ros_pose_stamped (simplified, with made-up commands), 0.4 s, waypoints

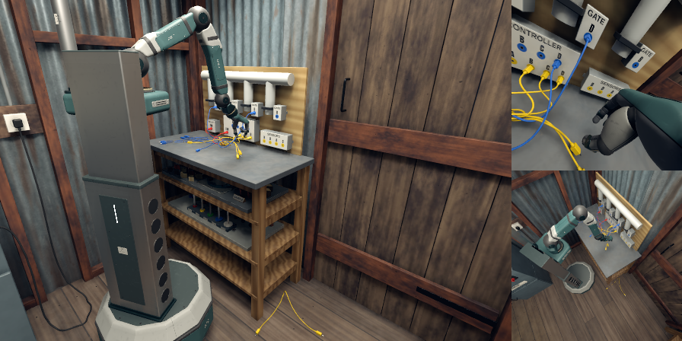R 485 -293 966, 14 11 -98, 64 -77 1, 16, tips 15 25 124, 15 69 125, 6 43 74. Base. Camera -915 -795 1325, 90 26 -35, 29 -96 1
pose: {position: {x: 0.4854, y: -0.2930, z: 0.9664}, orientation: {x: -0.937, y: -0.339, z: -0.084, w: 0.028}}
gripper: {position: 0.0155}
thumb: {thumb_x: 0.0155, thumb_y: 0.0254, thumb_z: 0.1241}
index: {index_x: 0.0154, index_y: 0.0687, index_z: 0.1253}
middle: {middle_x: 0.0063, middle_y: 0.0432, middle_z: 0.0743}
base: {forward: 0.0000, left: 0.0000, turn_left: 0.000}

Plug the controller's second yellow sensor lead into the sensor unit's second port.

pose: {position: {x: 0.4700, y: -0.2963, z: 0.9018}, orientation: {x: -0.946, y: -0.309, z: -0.097, w: 0.031}}
gripper: {position: 0.0151}
thumb: {thumb_x: 0.0155, thumb_y: 0.0254, thumb_z: 0.1242}
index: {index_x: 0.0150, index_y: 0.0690, index_z: 0.1254}
middle: {middle_x: 0.0063, middle_y: 0.0434, middle_z: 0.0742}
